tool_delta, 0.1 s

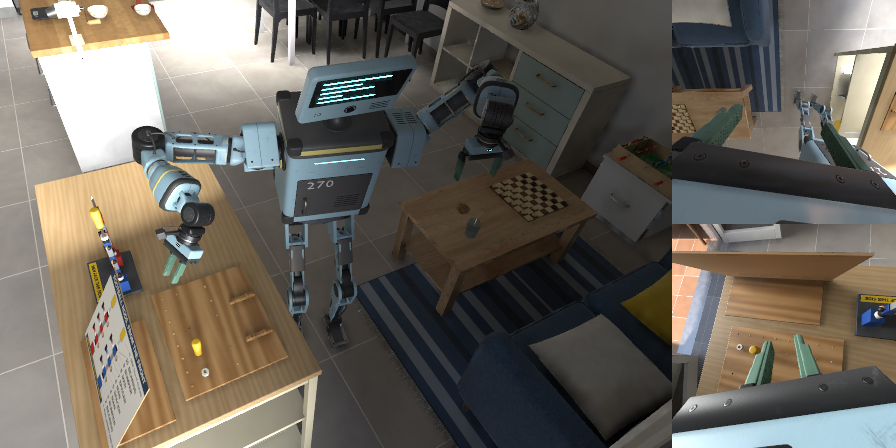R -398 1137 881, -39 81 -43, -74 0 67, 29. L 491 890 1130, 0 100 0, -97 0 -25, 110. Base. Camera 1403, 5 71 70, 100 -8 0

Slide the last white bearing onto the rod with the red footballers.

R491466529486499521500 L500500500 B500500500
